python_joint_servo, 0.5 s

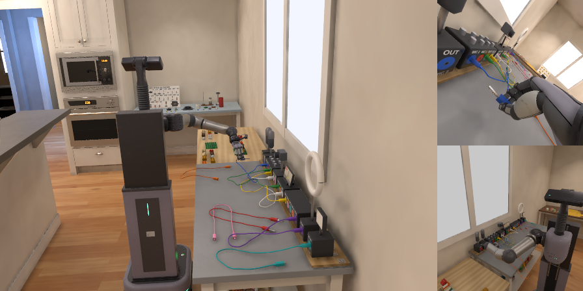R joints 81 9 -73 98 44 -57 97, 122 -554 873, -30 -19 -94, -95 0 30, 8, tips 14 31 104, 18 52 106, 3 51 105, -10 46 102. Torso joints 760. Base. Camera -1908 -334 1582, 96 -4 -29, -5 -100 -4
arm.servo_j([1.409, 0.164, -1.282, 1.712, 0.770, -1.000, 1.687])
arm.gripper.move(0.008)
arm.move_thumb(0.014, 0.031, 0.104)
arm.move_index(0.018, 0.052, 0.106)
arm.move_middle(0.003, 0.051, 0.105)
arm.move_ring(-0.010, 0.046, 0.102)
torso.move(0.760)
base.move(0.000, 0.000, 0.000)

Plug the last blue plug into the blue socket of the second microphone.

arm.servo_j([1.349, 0.388, -1.263, 1.409, 0.744, -0.991, 1.655])
arm.gripper.move(0.000)
arm.move_thumb(0.016, 0.056, 0.091)
arm.move_index(0.017, 0.036, 0.099)
arm.move_middle(0.004, 0.043, 0.102)
arm.move_ring(-0.011, 0.043, 0.100)
